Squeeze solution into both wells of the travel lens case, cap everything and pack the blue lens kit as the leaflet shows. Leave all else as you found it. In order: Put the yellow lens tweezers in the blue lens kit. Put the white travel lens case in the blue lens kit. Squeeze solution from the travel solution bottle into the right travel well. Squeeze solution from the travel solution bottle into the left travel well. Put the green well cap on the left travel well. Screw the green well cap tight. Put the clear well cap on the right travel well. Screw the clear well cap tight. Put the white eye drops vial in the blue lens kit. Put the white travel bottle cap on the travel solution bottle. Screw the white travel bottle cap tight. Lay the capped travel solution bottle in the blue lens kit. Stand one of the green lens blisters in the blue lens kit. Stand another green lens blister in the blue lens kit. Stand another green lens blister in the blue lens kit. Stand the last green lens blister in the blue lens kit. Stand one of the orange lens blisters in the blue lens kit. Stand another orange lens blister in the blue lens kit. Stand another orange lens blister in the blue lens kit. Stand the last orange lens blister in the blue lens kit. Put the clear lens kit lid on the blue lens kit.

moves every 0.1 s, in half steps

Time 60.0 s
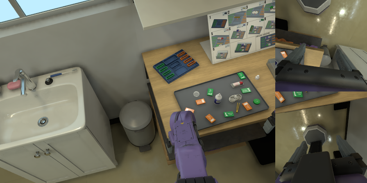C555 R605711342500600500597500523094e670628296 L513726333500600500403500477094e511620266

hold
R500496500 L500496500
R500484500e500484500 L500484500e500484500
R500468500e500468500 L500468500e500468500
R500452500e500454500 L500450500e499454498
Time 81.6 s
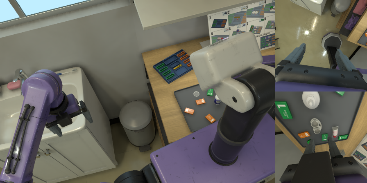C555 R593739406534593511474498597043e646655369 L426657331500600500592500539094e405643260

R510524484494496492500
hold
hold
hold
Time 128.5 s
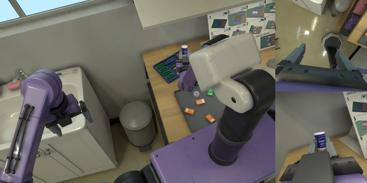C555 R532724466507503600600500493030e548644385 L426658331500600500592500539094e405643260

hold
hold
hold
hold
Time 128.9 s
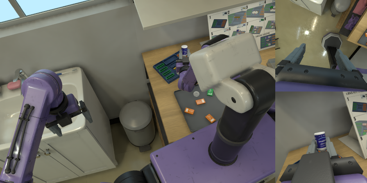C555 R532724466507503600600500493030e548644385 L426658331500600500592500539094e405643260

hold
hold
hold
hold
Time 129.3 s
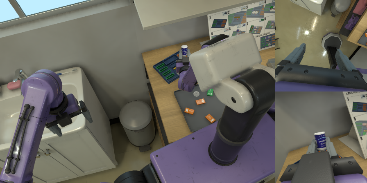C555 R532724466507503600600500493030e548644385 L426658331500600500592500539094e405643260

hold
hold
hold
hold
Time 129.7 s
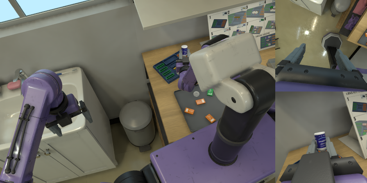C555 R532724466507503600600500493030e548644385 L426658331500600500592500539094e405643260

hold
hold
hold
hold
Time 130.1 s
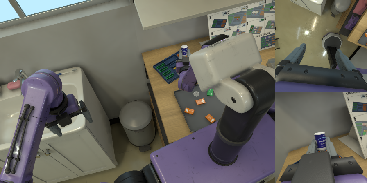C555 R532724466507503600600500493030e548644385 L426658331500600500592500539094e405643260

hold
hold
hold
hold
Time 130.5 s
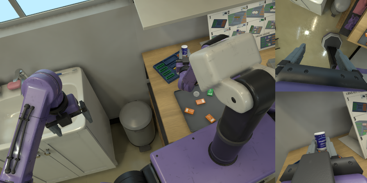C555 R532724466507503600600500493030e548644385 L426658331500600500592500539094e405643260

hold
hold
hold
hold
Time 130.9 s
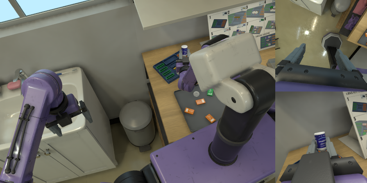C555 R532724466507503600600500493030e548644385 L426658331500600500592500539094e405643260

hold
hold
hold
hold
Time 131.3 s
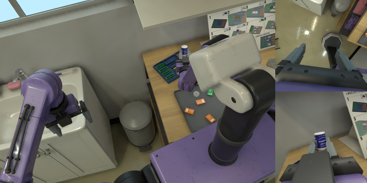C555 R532724466507503600600500493030e548644385 L426658331500600500592500539094e405643260

hold
hold
hold
hold
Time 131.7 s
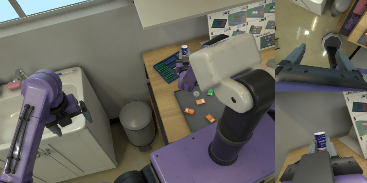C555 R532724466507503600600500493030e548644385 L426658331500600500592500539094e405643260

hold
hold
hold
hold
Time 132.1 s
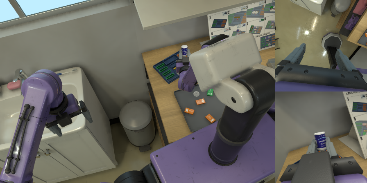C555 R532724466507503600600500493030e548644385 L426658331500600500592500539094e405643260

hold
hold
hold
hold
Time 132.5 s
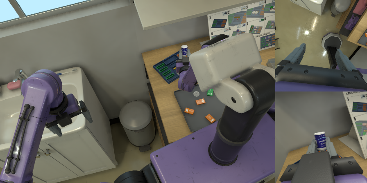C555 R532724466507503600600500493030e548644385 L426658331500600500592500539094e405643260

hold
hold
hold
hold
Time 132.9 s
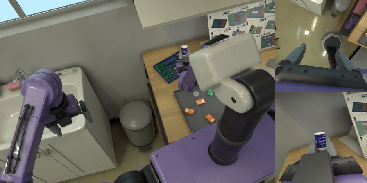C555 R532724466507503600600500493030e548644385 L426658331500600500592500539094e405643260

hold
hold
hold
hold
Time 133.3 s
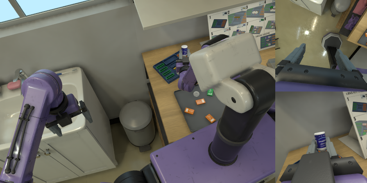C555 R532724466507503600600500493030e548644385 L426658331500600500592500539094e405643260

hold
hold
hold
hold
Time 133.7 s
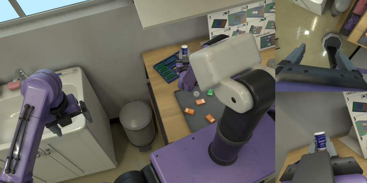C555 R532724466507503600600500493030e548644385 L426658331500600500592500539094e405643260

hold
hold
hold
hold
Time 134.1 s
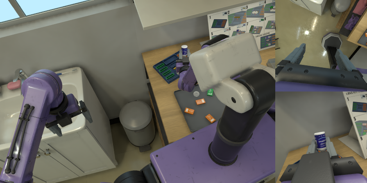C555 R532724466507503600600500493030e548644385 L426658331500600500592500539094e405643260

hold
hold
hold
hold
